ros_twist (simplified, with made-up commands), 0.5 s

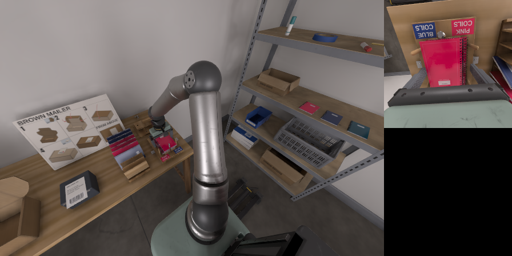R 501 -56 857, 0 0 -100, 0 100 0, 110. Base. Camera -4 102 1490, 55 -42 -72, -60 -80 0

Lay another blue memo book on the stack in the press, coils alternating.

twist: {linear: {x: 0.000, y: 0.019, z: 0.002}, angular: {x: 0.00, y: 0.00, z: 0.00}}
gripper: {position: 0.110}
cmd_vel: {linear: {x: 0.000, y: 0.000}, angular: {z: 0.000}}
